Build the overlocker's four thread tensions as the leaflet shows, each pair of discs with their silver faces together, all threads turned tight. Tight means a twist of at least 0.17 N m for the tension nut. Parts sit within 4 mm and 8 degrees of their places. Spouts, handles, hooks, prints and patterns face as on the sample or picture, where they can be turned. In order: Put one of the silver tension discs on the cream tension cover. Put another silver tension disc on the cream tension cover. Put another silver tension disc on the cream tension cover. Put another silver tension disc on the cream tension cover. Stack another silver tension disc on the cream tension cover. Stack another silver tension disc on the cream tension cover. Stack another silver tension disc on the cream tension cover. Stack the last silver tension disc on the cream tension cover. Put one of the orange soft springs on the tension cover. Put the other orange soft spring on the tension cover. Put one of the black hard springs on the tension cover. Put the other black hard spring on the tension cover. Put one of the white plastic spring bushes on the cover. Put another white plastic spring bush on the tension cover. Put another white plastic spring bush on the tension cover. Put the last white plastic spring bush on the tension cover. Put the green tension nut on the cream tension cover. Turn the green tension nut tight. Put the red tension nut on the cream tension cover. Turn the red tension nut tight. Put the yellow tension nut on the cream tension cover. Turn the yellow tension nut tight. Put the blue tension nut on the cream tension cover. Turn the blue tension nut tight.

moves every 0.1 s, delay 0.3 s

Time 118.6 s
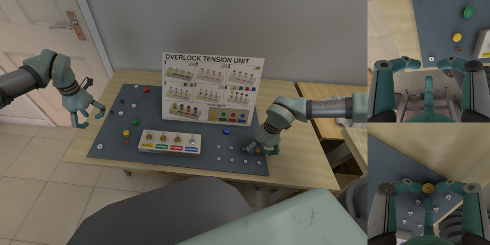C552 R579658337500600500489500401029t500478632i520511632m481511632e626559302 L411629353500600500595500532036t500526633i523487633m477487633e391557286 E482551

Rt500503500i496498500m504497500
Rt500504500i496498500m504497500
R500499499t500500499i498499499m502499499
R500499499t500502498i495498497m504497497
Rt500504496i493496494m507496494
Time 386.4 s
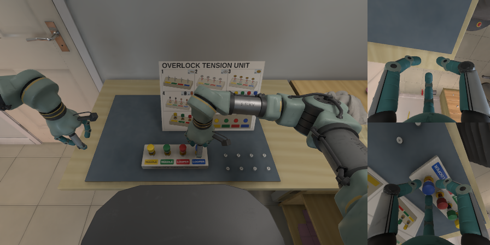C552 R516640329501600500411501455035t500474646i522513646m477513647e585579315 L411629329500600500563500423038t500527646i523487647m476486647e369545277 E499552

R501499499500434500500
R501499499500434500500
R501499499500434500500
R501498499500433500500
R501498499500433500500
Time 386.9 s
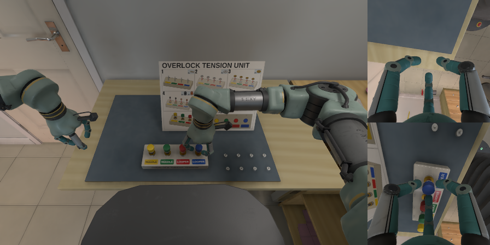C552 R516640329500600500484500401035t500474646i522513646m478513647e585569318 L411629329500600500563500423038t500527646i523487647m476486647e369545277 E499552

R501498499500433500500
R501499499500434500500
R501499499500434500500
R501499499500434500500
R501498499500433500500
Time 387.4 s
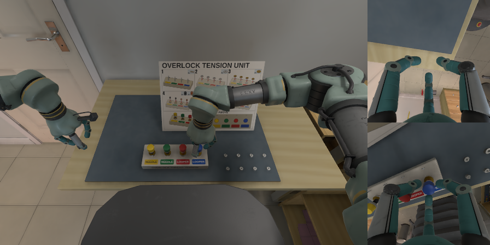C552 R516640329500600500576500435035t500474646i522513646m478513647e583559320 L411629329500600500563500423038t500527646i523487647m476486647e369545277 E499552

R501498499500433500500
R501499499500433500500
R501499499500434500500
R501499499500434500500
R501498499500434500500
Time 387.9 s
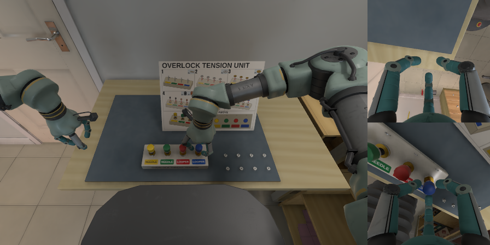C552 R516640329500600500595500530035t500474646i522513646m478513647e579551322 L411629329500600500563500423038t500527646i523487647m476486647e369545277 E499552

R501498499499433500500
R500498499500433500500
R501499499500433500500
R501499499500435500500t500504500i497498500m504498500
R501499499500443500500m505497500
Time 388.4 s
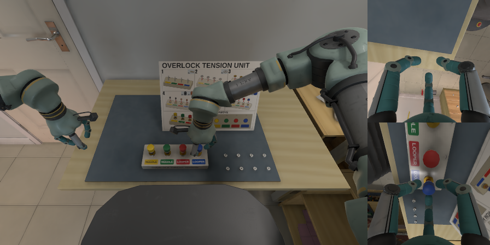C552 R516640329500600500525500597035t500474646i522513646m478513647e575544322 L411629329500600500563500423038t500527646i523487647m476486647e369545277 E499552

R501498499500454500500t500505500i496498500
R501499499500471500500t500505500i496498500m505497500
Rt500505500i496498500m505497499
R501500499t500499500i496498500m501500499
R501500499500502500500t500509496i490494495m512493494
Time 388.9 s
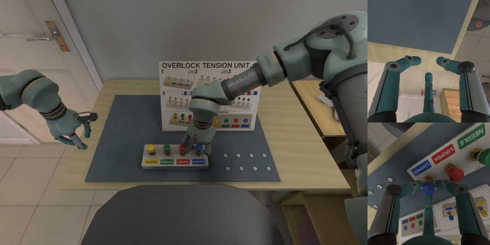C552 R516640329500600500442500581026t500479646i518511646m481511647e572539322 L411629329500600500563500423038t500527646i523487647m476486647e369545277 E499552

R501501499500513500500t500518490i479487486m523487485
R501500499500528500500t500520490i478487485m525486485
R501499498500545500500t500517491i480488487m522487486
R501499498500557500500m521487488
R501499498500563501500
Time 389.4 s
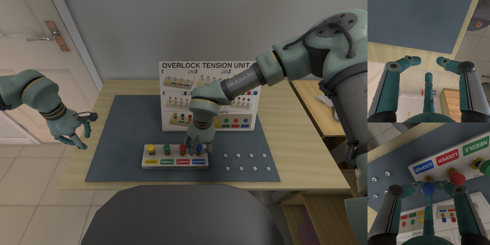C552 R516640330500600500443500582020t500482646i515509646m484509646e573540322 L411629329500600500563500423038t500527646i523487647m476486647e369545277 E499552

R501499498500566501500t500519490i478486485m523485485
R501500498500566500500t500521489i475485483m526483482e510521499
R500500498500567500500t500524487i472483480m529482479
R500500498500566500500
R500500498500566500500t500523487
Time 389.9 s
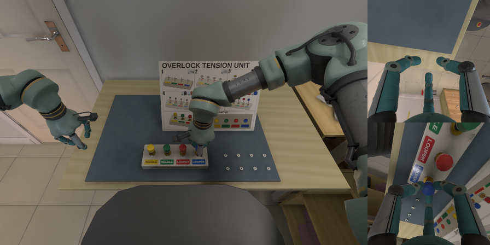C552 R516640329500600500517500598020t500482646i515509646m484510646e576544322 L411629328500600500563500423038t500527646i523487647m476486647e369545277 E499552

R501500499500566500500m528481479
R501500499500567500500
R501500499501567500500
R500500499501566500500
R500501499501566500500
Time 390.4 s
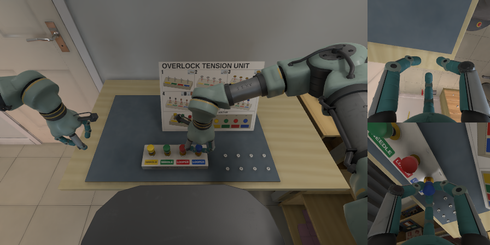C552 R516641329500600499593500537020t500483646i515510645m485510646e580553321 L411629329500600500563500423038t500527646i523487647m476486647e369546277 E499552

R500501499500566501500
R501501499500567501500
R501501499500566500500
R501501499500566500500
R500501499500566499500m527480480
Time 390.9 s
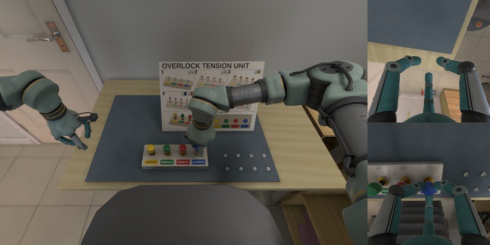C552 R516641330500600500581500441019t500483645i515510645m485510646e583561320 L411629329500600500563500423038t500527646i523487647m476486647e369546277 E499552

R501502499500567500500
R501502499500567500500
R501502499500567500500
R501502499500565499500
R501502499500558499500
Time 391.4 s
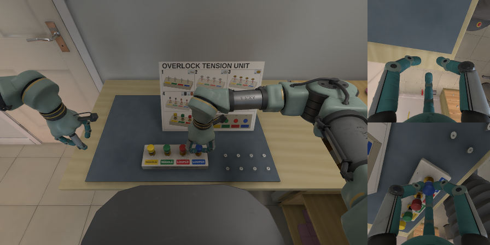C552 R516641330500600500482500402019t500482646i515509645m485510646e585573317 L411629329500600500563500423038t500527646i523487647m476486647e369546278 E499552

R501502498500547500500i470485479m525479480
R502502498500529500500
R502502497500514500500i467489479m522479482
hold
Rm521478482
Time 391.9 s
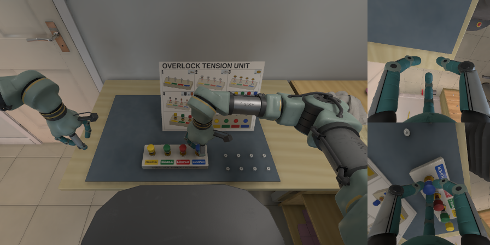C552 R516641330500600500413500450020t500482646i519505646m488510645e585580314 L411629329501600500563500423038t500527646i523487647m476486647e369546277 E499552

Ri466490479m521477482
R502502497499499500500t500518491i473492485m518486488
R502500497499495500500t500506497i490497496m506494496
R502498497500490500500t500499500i501500500m499500500
R502498497500491500500t500498500i502500500m498500500
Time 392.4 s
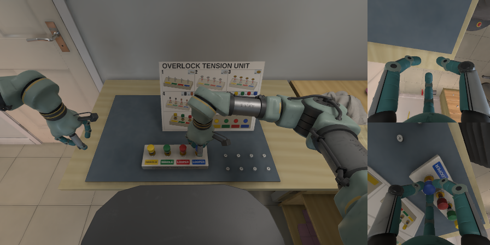C552 R516641330500600501410500456020t500482646i518506646m487510645e585581314 L411629329500600500563500423038t500527646i523487647m476486647e369546277 E499552

R502498497t500497500i502501500m498501500
Rt500496500i503501500m497501500
Rt500494500i503504500m493502500
Ri502505500m492502500
Ri501505500m494501500
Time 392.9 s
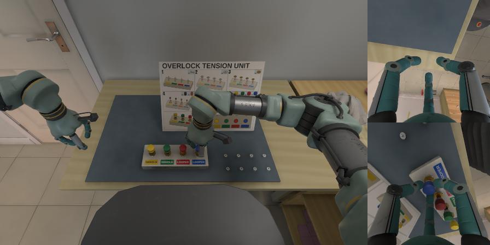C552 R516641329500600500415500448027t500478646i521507646m484513646e585580315 L411629328500600500563500423038t500527646i523487647m476486647e369546277 E499552

R500494500m497500500
R500488499m500499500
R503476499500498500500
R507465498500497500500t500496500i503502500m497501500
R520459496500493500500t500488500i510507500m490506500
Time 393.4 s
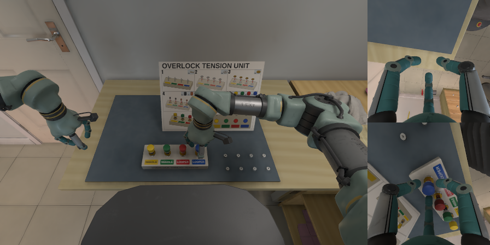C552 R516640329500600500415500448038t500473646i523513646m476514646e585579315 L411629329500600500563500423038t500527646i523487647m476486647e369546277 E499552

R535460494500489500500t500480500i517510500m483510500
R549469491500486500500i515509500m485509500
R557479490500485500500t500490500
R557488490500486500500
R553492491500488500500
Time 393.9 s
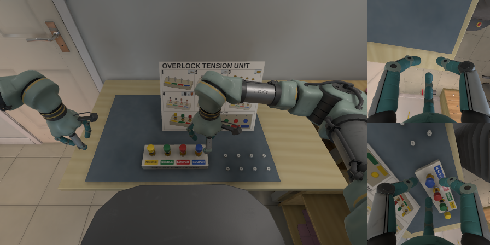C552 R522627329500600500419500441059t500462646i532518646m468518646e591570315 L411629329501600500563500423038t500527646i523487647m476486647e369546277 E499552

R541494492499491500500
R529496494499494500500
R515497496
R507498499500499499500 L500499499
hold
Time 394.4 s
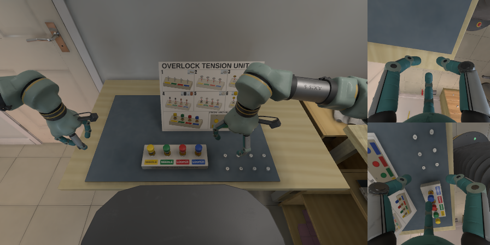C552 R545621325499600500432500426079t500452646i541524646m459524646e612562304 L411629329500600500563500423038t500527646i523487647m476486647e368546277 E499552

hold
hold
hold
hold
hold
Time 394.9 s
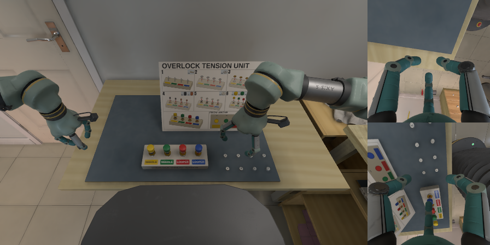C552 R549620324500600500434500425080t500452646i541524646m459524646e615561302 L411629329500600500563500423038t500527646i523487647m476486647e368546277 E499552

hold
hold
hold
hold
hold
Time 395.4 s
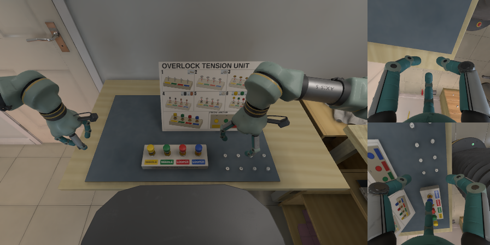C552 R549620324500600500434500425080t500452646i541524646m459524646e615561302 L411629329500600500563500423038t500527646i523487647m476486647e368546277 E499552

hold
